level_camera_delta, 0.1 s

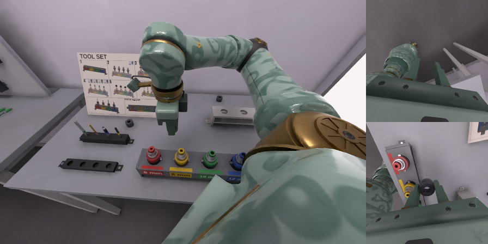R -34 280 255, 0 100 9, 2 -9 100, 35. L -433 258 -217, 0 100 0, -68 0 74, 35. Base. Head -46 46. Camera 1310, 0 72 70, 100 0 0

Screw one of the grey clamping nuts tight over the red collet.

R494498492501481500490 L500500500
